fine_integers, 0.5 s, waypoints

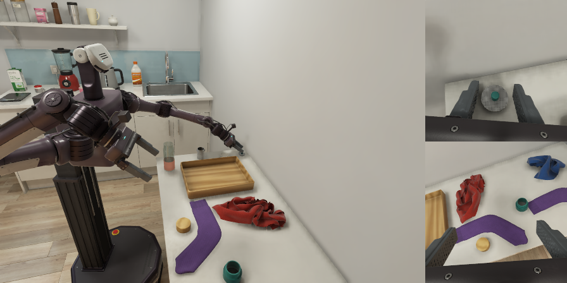R 350 -354 402, 74 7 -67, 1 -100 -9, 110. L 755 369 48, 79 -6 -61, -8 -100 0, 47. Base. Camera 502 -934 794, 4 88 -47, 100 -2 5
34993,-35414,40182,-27944,422,-12384,11000,75471,36905,4833,27805,-1045,13762,4678,0,0,0

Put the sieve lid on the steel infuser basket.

35012,-35424,40168,-27937,420,-12395,11000,75926,36851,2647,27793,-1000,13803,3778,0,0,1
